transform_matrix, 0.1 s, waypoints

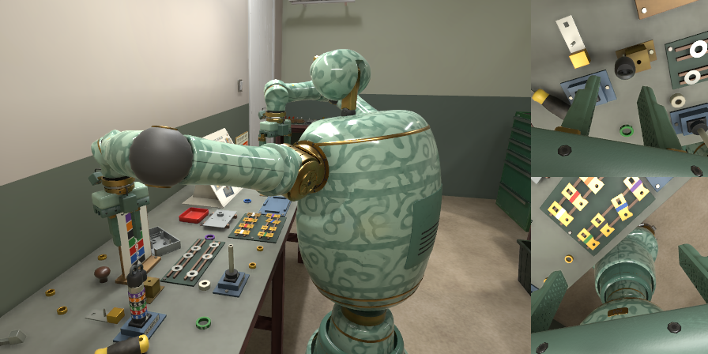R 407 -63 270, 0 0 -100, 0 -100 0, 110. L 374 494 177, 0 -2 -100, 0 -100 2, 38. Base. Camera -368 798 558, 66 -69 -30, -72 -69 0
right matrix: 1.000 0.000 -0.001 0.407 0.000 -1.000 0.001 -0.063 -0.001 -0.001 -1.000 0.270; gripper: 0.110
left matrix: 1.000 0.000 0.002 0.374 0.000 -1.000 -0.017 0.494 0.002 0.017 -1.000 0.177; gripper: 0.038
base: 0.000 0.000 0.000

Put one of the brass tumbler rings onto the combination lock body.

right matrix: 1.000 0.000 -0.001 0.407 0.000 -1.000 0.000 -0.063 -0.001 0.000 -1.000 0.270
left matrix: 1.000 0.001 0.001 0.392 0.001 -1.000 0.000 0.585 0.001 0.000 -1.000 0.128
base: 0.000 0.001 -0.001
